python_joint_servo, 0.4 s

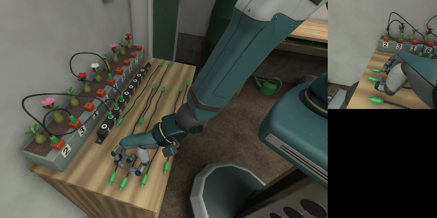R joints -61 42 120 -32 50, 307 519 882, -23 54 -81, 92 40 1, 6, tips 18 32 107, 18 62 108, 6 44 74. Torso joints 657. Base. Camera 112 580 1335, 50 -47 -72, -64 -77 6
arm.servo_j([-1.065, 0.736, 2.087, -0.552, 0.870])
arm.gripper.move(0.006)
arm.move_thumb(0.018, 0.032, 0.107)
arm.move_index(0.018, 0.062, 0.108)
arm.move_middle(0.006, 0.044, 0.074)
torso.move(0.657)
base.move(0.000, 0.000, 0.000)

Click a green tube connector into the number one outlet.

arm.servo_j([-1.069, 0.760, 2.081, -0.571, 0.878])
arm.move_middle(0.006, 0.044, 0.075)
